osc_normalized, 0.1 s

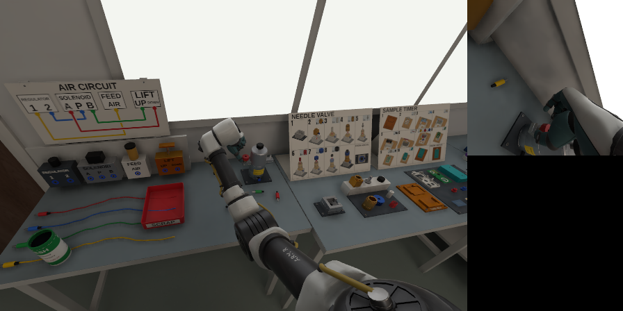R 612 -428 123, -16 -39 -91, 93 -36 0, 26, tips 15 19 124, 15 75 126, 7 43 75, -10 40 66, -21 39 60. Base. Head -33 35. Camera 97 -49 624, 65 -44 -62, -54 -84 3

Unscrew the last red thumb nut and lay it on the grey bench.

[-0.044, -0.075, 0.001, 0.000, 0.000, 0.000, 0.48, 0.000, 0.000, 0.000, 0.000, 0.000, 0.000, 0.000, 0.000, 0.000, 0.000, 0.000, 0.000, 0.000, 0.000, 0.000, 0.000, 0.001, 0.001, 0.000, 0.000]
